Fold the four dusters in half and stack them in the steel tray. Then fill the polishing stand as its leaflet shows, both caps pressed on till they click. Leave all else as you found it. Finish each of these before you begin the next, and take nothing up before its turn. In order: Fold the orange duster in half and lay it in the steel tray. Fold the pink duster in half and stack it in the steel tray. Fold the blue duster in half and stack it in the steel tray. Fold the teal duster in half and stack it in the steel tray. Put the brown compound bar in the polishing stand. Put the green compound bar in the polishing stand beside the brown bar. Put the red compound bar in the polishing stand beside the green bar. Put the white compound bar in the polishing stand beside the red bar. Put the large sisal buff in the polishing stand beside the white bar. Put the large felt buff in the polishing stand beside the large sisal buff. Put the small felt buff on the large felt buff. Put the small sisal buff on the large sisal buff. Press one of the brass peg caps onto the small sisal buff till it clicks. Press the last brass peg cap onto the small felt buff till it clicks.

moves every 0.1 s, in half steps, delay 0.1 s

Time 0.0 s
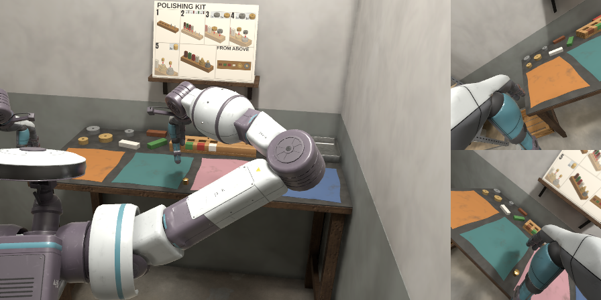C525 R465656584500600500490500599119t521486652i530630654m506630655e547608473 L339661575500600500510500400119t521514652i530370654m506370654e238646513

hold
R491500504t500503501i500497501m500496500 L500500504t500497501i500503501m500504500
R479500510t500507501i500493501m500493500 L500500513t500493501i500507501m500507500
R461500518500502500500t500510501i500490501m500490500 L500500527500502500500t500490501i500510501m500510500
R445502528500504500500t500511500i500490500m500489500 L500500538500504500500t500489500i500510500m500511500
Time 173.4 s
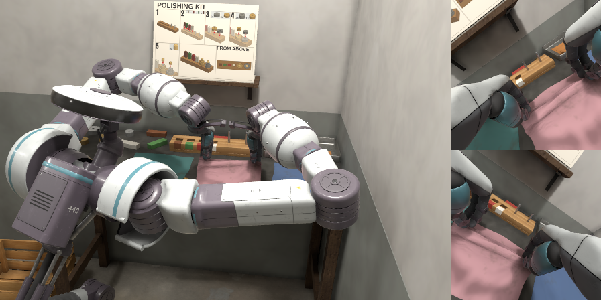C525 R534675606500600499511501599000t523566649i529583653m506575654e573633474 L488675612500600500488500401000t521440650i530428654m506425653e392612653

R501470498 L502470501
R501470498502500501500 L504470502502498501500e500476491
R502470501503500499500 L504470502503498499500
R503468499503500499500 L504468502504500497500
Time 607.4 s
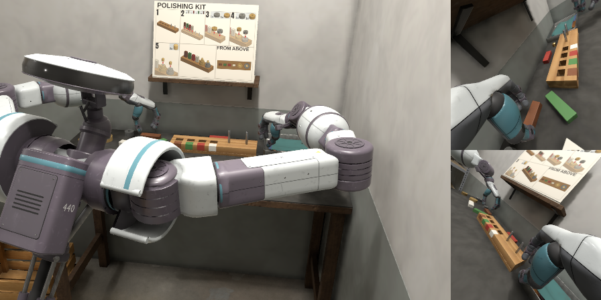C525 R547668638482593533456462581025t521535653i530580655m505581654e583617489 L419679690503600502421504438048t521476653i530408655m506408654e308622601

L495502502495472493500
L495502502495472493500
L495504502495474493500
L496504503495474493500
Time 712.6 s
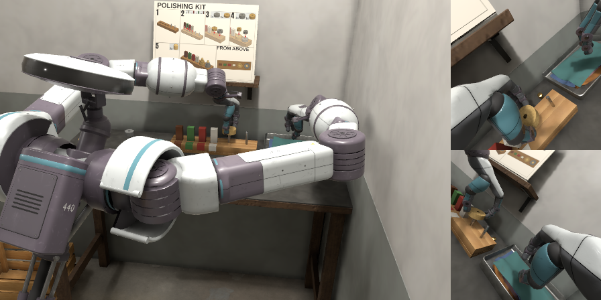C525 R575664651494593537472463588025t521535653i530580655m505581654e580614497 L511667664500600500463500407049t522480653i530410655m506410655e388599614

L500512500t502494500m500503499
L500512500e500498500
L500512500
L500510500
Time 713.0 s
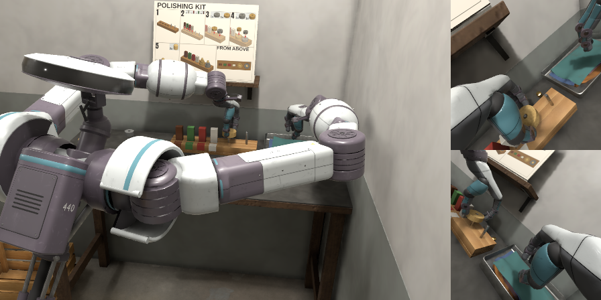C525 R575664652494593537472463588025t521535653i530580655m505581654e580615497 L511670664500600500464500407049t523480653i530410655m506410654e388599614

L500510500t499493499m500502499
L500512500
L500512500
L500512500
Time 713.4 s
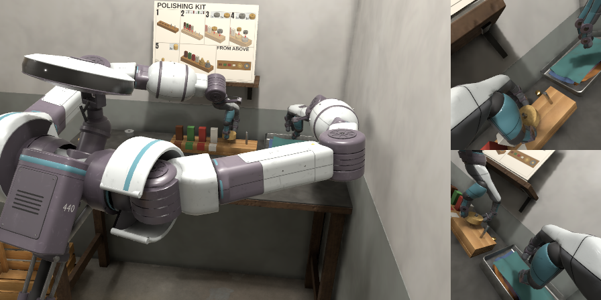C525 R575664651494593537472463588025t521535653i530580655m505581654e580615497 L511672664500600500464500407049t523480653i530410655m506410654e389600614

L500512500
L500512500
L500512500
L500512500
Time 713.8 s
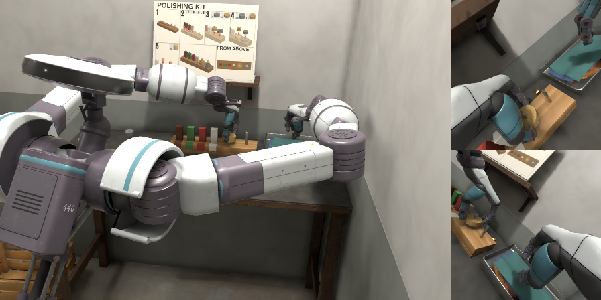C525 R575664651494593537472463588025t521535653i530580655m505581654e580615497 L511675664500600500463500407049t522480653i530410655m506410654e389602614

L500510500
L500510500
L498512499
L498514499
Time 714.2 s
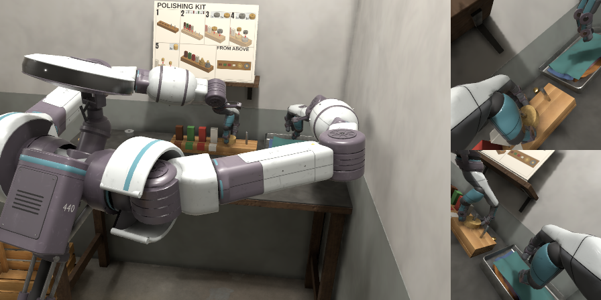C525 R575664651494593537472463588025t521535653i530580655m505581654e580615497 L511677664500600500463500407049t522480653i530410655m506410654e389603614

L500512500
L500510500
L500500500
hold
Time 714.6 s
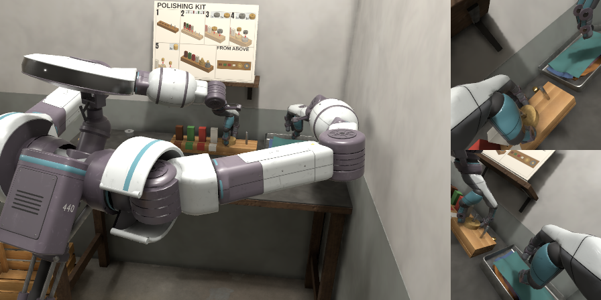C525 R575664651494593537472462588025t521535653i530580655m505581654e580615497 L511679664500600500463500407049t522479653i530410655m506410654e389605615

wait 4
Lt500497500i500502500m500501500
Lt500499500i500500501m500501500
Lt500501500i500499500m500499500
hold
Lt500501500i500499499m500499500
Lt500501500i500499500m500498500
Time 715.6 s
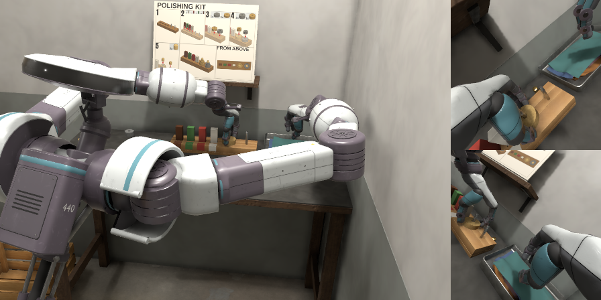C525 R575664651494593537472463588025t521535653i530580655m505581654e580615497 L511679664500600500464500407053t522481653i530408655m506409654e389604615

Lt500505500i500495500m500494500
Lt500509500i500490500m500489500
Lt500510500i500488500m500488500
Lt500510500i500488500m500488500
Li500491500m500491500
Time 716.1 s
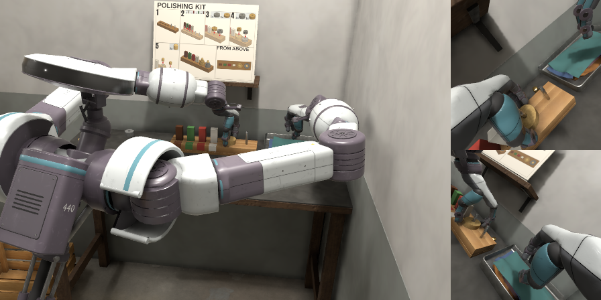C525 R575664651494593537472463588025t521535653i530580655m505581654e580615497 L511679664500600500464500407070t522489653i530398655m506398654e389604615

Lt500503500
hold
hold
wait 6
L500486500
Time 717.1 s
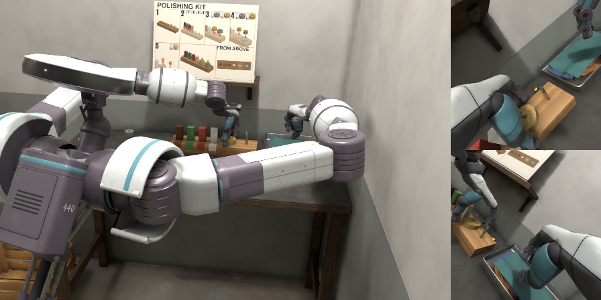C525 R575664651494593537472463588025t521535653i530580655m505581654e580615497 L511679664500600500463500407085t522495653i530390655m506390654e389604615

L500470500
L499452497
L498442495e496468495
L498442495e496466494
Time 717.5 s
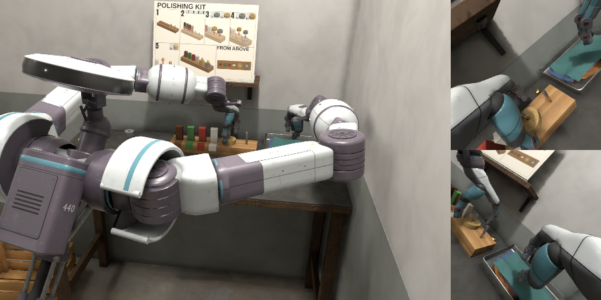C525 R575664652494593537472463588025t521535653i530580655m505581654e580615497 L511673664500600500464500407085t522495653i530390655m506390654e388602614

L497450489e494470495
L486468475499504502500
L474478459501508503500
L456490446500508504500
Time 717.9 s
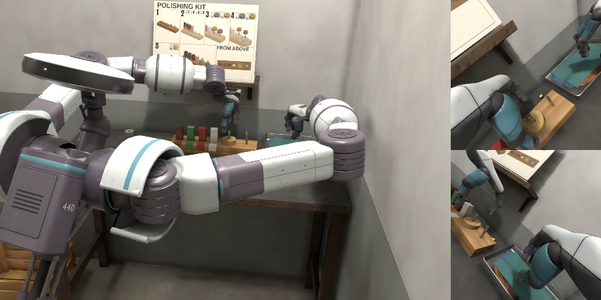C525 R575664651494593537472462588025t521535653i530580655m505581654e580614497 L510662661500600500462500407085t522495653i530390655m506390654e386596613

L445490445500508504500e437478499
L443494462501510503500e436480498
L444498482501510503500
L443500498498510504500
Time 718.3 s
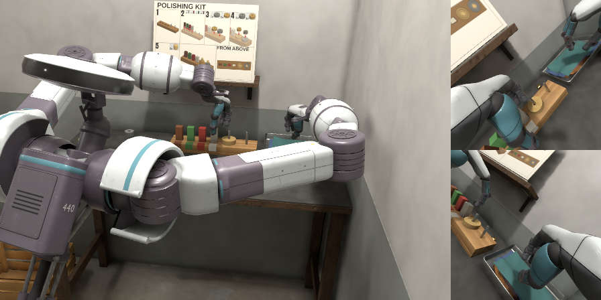C525 R575665651494593537472463588025t521535653i530580655m505581654e580615497 L499660651498600502456501410085t522495653i530390655m506390654e373592614

L442502504498510504500
L438502506499510502500
L435500505501510503500e429498493
L433500504501510503500e430500491
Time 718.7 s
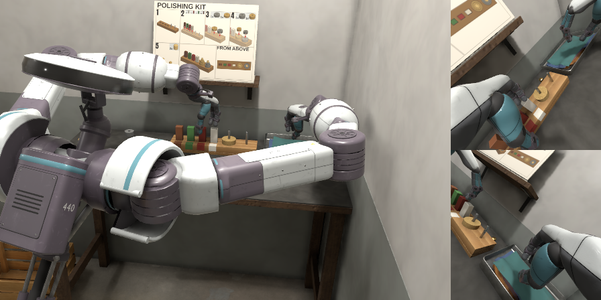C525 R575665652494593537472463588025t521535653i530580655m505581654e580614497 L486660651496600502450500414085t522495653i530390655m506390654e359593614

L433500504499510502500e429506490
L429504506499510502500e428506488
L427502507499510502500e425504484
L425502506501510503500e426506482
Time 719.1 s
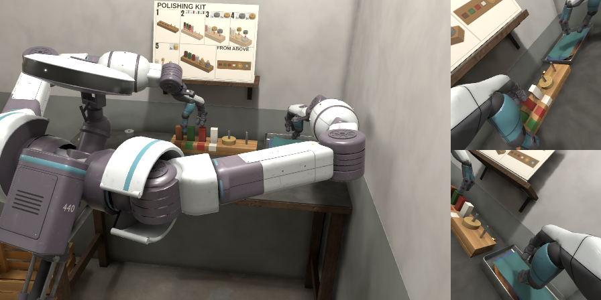C525 R575664651494593537472462588025t521535653i530580655m505581654e580615497 L471660652495600504443500418085t522495653i530390655m506390654e344593611

L427500505502510501500e427510480
L427502505499510502500e430514480
L425504506499508502500e433512477
L427502507501508503500e431510473
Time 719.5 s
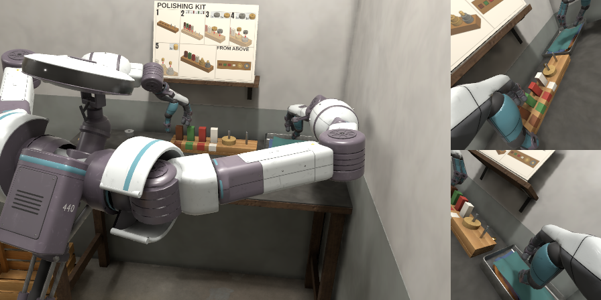C525 R575664651494593537472463588025t521535653i530580655m505581654e580615497 L455661654494600505437500422085t522495653i530390655m506390654e328596607

L425502506501510503500e431514472
L427502505499510502500e432514470
L429502506499510502500e437516470
L431504507501510503500e441518470
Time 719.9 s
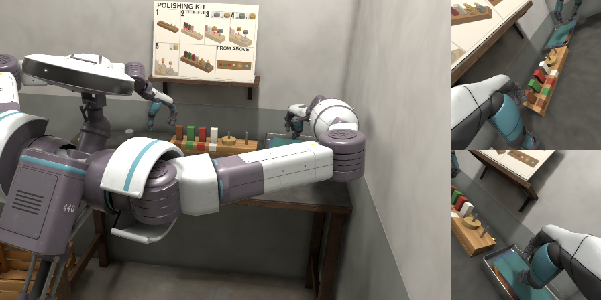C525 R575664651494593537472462588025t521535653i530580655m505581654e580615497 L439661655494600506432500427085t522495653i530390655m506390654e313598601

L433506508501510503500e442516468
L434504511502512501500e448512466
L433504513500514500500
L432504514499514502500
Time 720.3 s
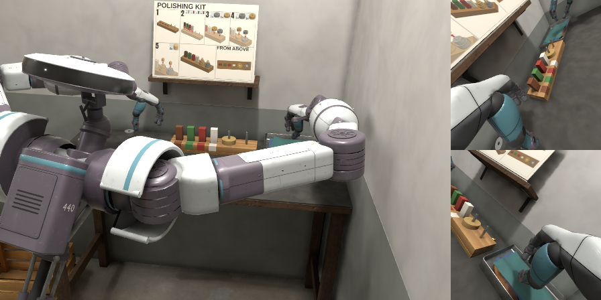C525 R575664652494593537472462588025t521535653i530580655m505581654e580615497 L424662657493599508426500433085t522495653i530390655m506390654e301602594

L434502520502512501500
L434506523502512501500e461516471
L435506525502514501500e468514475
L435506530502514501500e472514476
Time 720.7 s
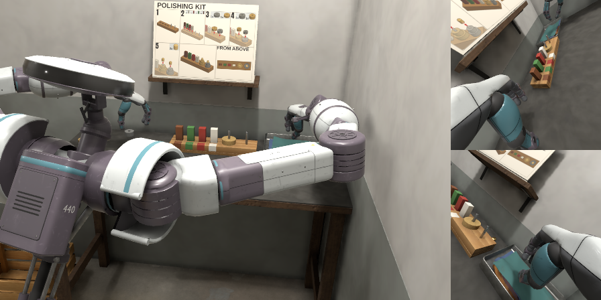C525 R575664651494593537472463588025t521535653i530580655m505581654e581615497 L409663662493599510419501441085t522495653i530390655m506390654e291606588

L434510531501514503500e472516476
L436510532501514503500e477512479
L437508535502514501500
L439508536502514501500
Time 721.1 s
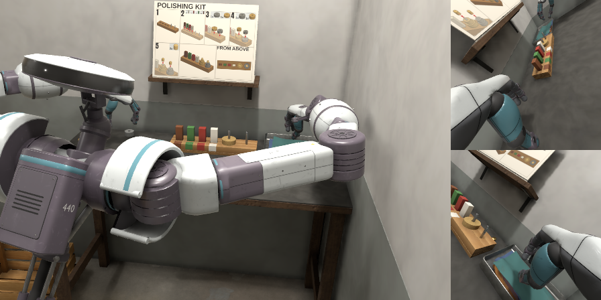C525 R575664652494593537472462588025t521535653i530580655m505581654e580615497 L396665668493599512413500450085t522495653i530390655m506390654e285609583

L438510538502512501500
L440512539502512501500
L441512540502514501500e496506495
L444512539502514501500
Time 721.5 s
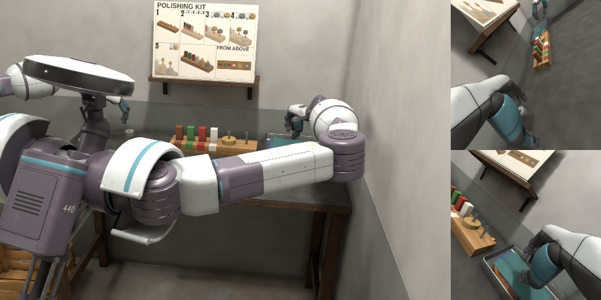C525 R575664651494593537472462588025t521535653i530580655m505581654e581615497 L382667677494599514409501459085t522495653i530390655m506390654e282613580

L444514539501514503500
L447516538501514503500
L450514540502512501500
L451518538502512501500
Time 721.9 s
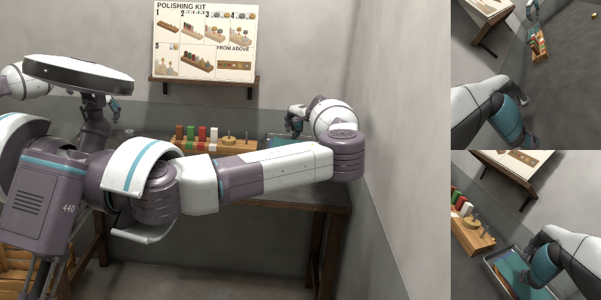C525 R575664651494593537472463588025t521535653i530580655m505581654e580615497 L370670685495599516405500470085t522495653i530390655m506390654e282615581

L453520539502510501500e511502513
L456526542500510500500
L459530544500510500500
L465534543501510503500
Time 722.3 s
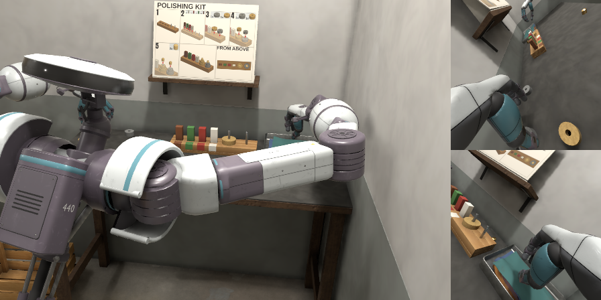C525 R575664651494593537472462588025t521535653i530580655m505581654e580614497 L360674694497599516403501478085t522495653i530390655m506390654e285616584

L470530536501508503500
L479522528
L484514519500504500500
L493506510
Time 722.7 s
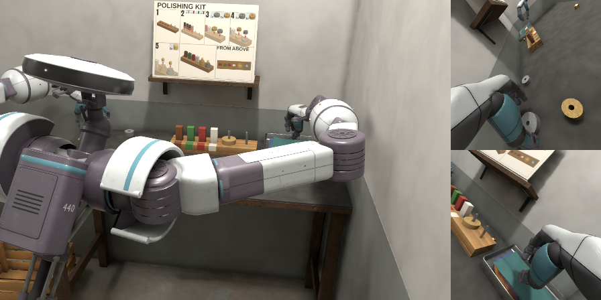C525 R575665652494593537472463588025t521535653i530580655m505581654e580615497 L354681702497599516401500484085t522495653i530390655m506390654e290619588

hold
hold
hold
L500502500
L499504502
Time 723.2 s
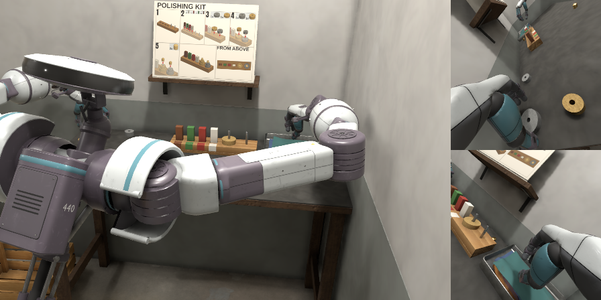C525 R575664651494593537472463588025t521535653i530580655m505581654e580615497 L353681703498599517401500485085t522495653i530390655m506390654e291620589

L498508504
L500510504
L501510503
L499510502502500501500
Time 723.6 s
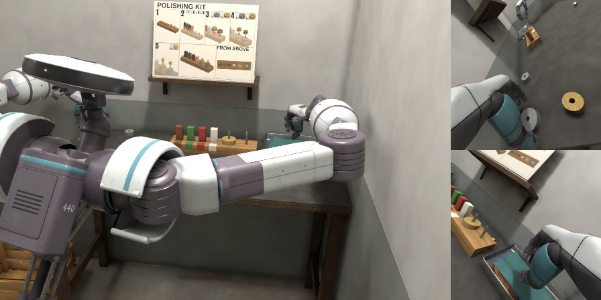C525 R575664651494593537472463588025t521535653i530580655m505581654e580615497 L353683704498599516401500485085t522495653i530390655m506390654e291620590

L498510504
L498510504e502498501
L500512504e504498502
L500512504e504500502
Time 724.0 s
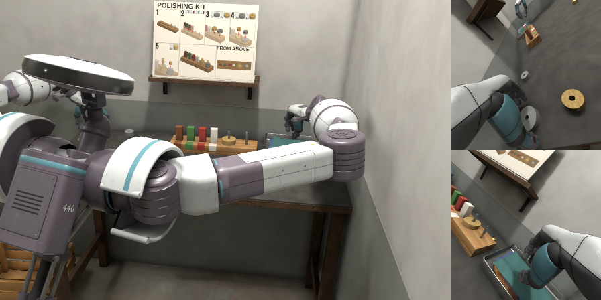C525 R575664651494593537472463588025t521535653i530580655m505581654e580615497 L352685704497598517401500485085t522495653i530390655m506390654e292621590

L501510503
L499508502
L499506502
hold
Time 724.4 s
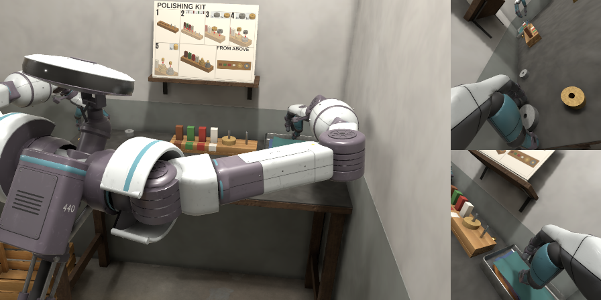C525 R575664651494593537472463588025t521535653i530580655m505581654e580615497 L352687705497598517401500485085t522495653i530390655m506390654e292621591

hold
Lt500499500
Lt500496500i499504500m500504500
Lt500492500i499507500m500507500
Lt500490500i500510500m500510500
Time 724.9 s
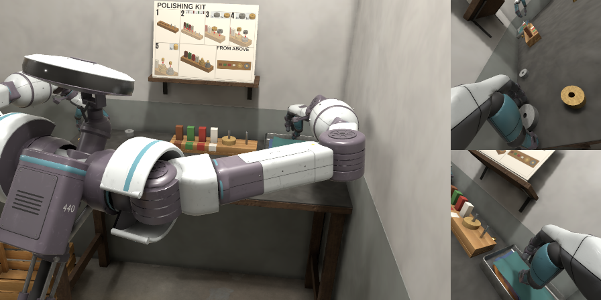C525 R575664651494593537472463588025t521535653i530580655m505581654e580615497 L352688705497598517401500485081t522493653i530392655m506392654e292621591

Lt499489500i500511500m500511500
Lt499489500i500511500m500511500
Lt500490500i500511500m500511500
Lt500491500i500506500m500510500
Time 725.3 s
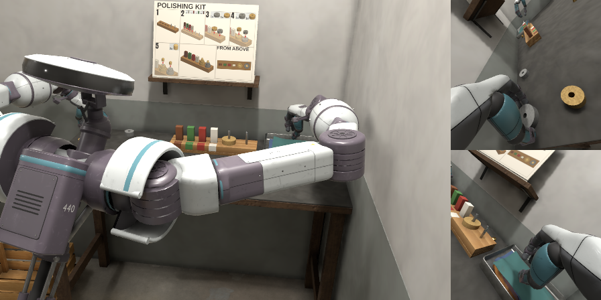C525 R575664651494593537472463588025t521535653i530580655m505581654e580615497 L352688705497598517401500485055t521480653i530405655m506405654e292621591

Lt500502500i500501500m500499500
Lt500497499i500501499m500499499
Lt500496499i500502499
Lt500493499i500504499m500503499
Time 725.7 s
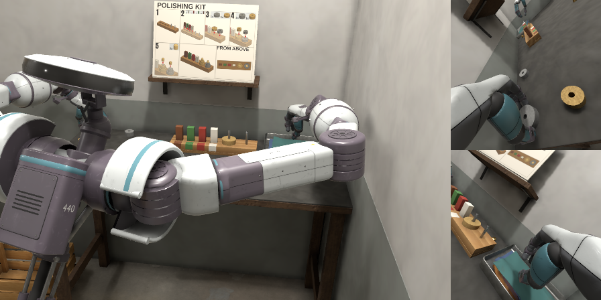C525 R575664651494593537472463588025t521535653i530580655m505581654e580615497 L352688705497598517401500485052t521480653i530407654m506406654e292621591

hold
hold
Li500504500
hold
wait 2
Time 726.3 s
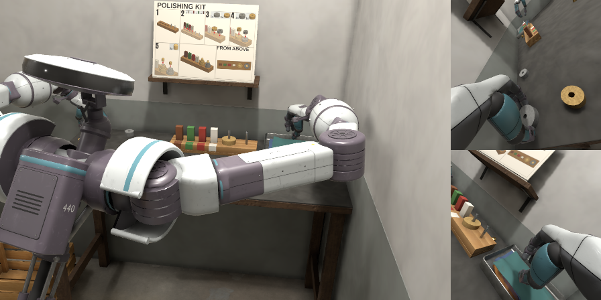C525 R575664651494593537472463588025t521535653i530580655m505581654e580615497 L352688705497598517401500485050t521479653i530408654m506407654e292621591

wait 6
L505490496500498500500
L510478489500496500500
L515464480502496501500
L520456474500494500500
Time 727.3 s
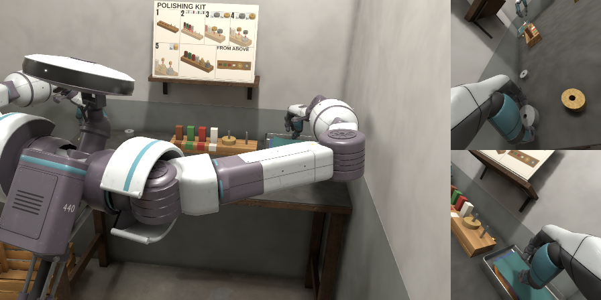C525 R575664652494593537472463588025t521535653i530580655m505581654e580615497 L353686704497598517401500484050t521478653i530408655m506407654e291620590

L528456467500492500500
L536462465500490500500
L542470463498488499500e480482478
L547472461499488497500e485482486
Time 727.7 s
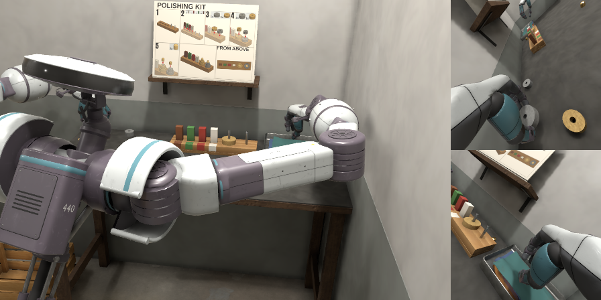C525 R575664651494593537472463588025t521535653i530580655m505581654e580615497 L359677698495598518402499478050t521478653i530408655m506407654e287617585

L552474459501488498500e484488483
L553478458500488500500e487490486
L558480458498488499500e492488494
L562482458498488499500e498486495
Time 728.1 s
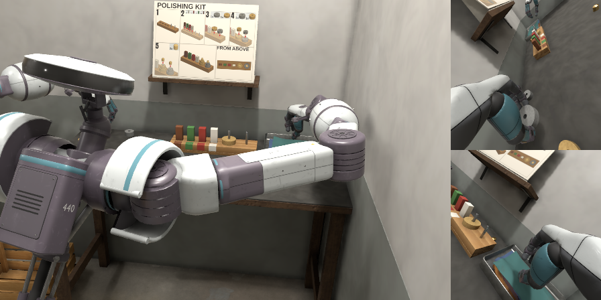C525 R575664651494593537472463588025t521535653i530580655m505581654e580615497 L370671689494598517405500469050t521478653i530408655m506407654e283614582

L565482457500488500500
L567482458500486500500
L568484459500486500500
L570486460501488498500e512482508
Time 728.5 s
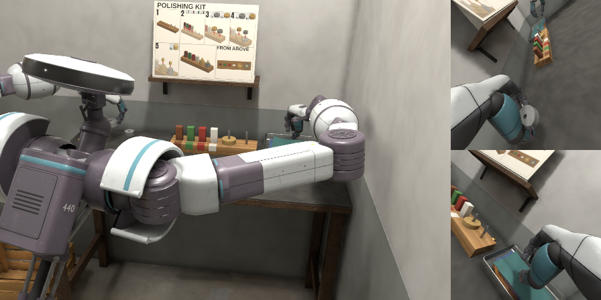C525 R575664651494593537472463588025t521535653i530580655m505581654e580615497 L383667679492598516409500459050t521478653i530408655m506407654e283611582

L572486461501488498500
L572488461498488499500
L573490463498488499500
L574492466500486500500e534478526
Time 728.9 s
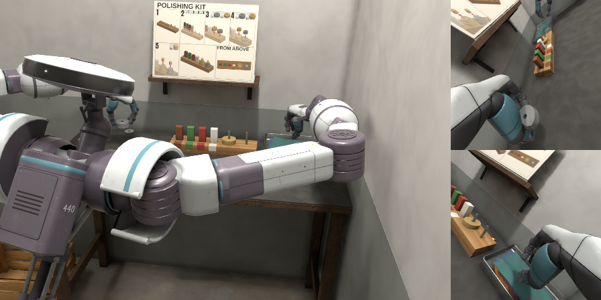C525 R575664651494593537472463588025t521535653i530580655m505581654e581615497 L399664670491598516413500451050t521478653i530408655m506407654e287608585

L575492469500486500500e541474530
L574492470500488500500e544478532
L572496474500488500500t502495500e545478530
L572496478500488500500
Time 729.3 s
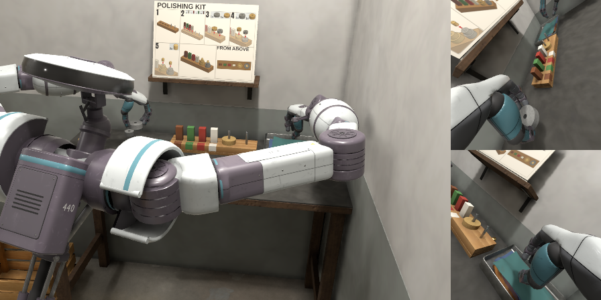C525 R575664651494593537472463588025t521535653i530580655m505581654e580614497 L415663663490598514418500442050t521478653i530408655m506407654e295603591

L571496480500488500500
L573492481501488498500
L573496481503488499500
L572498483502488501500e567476532
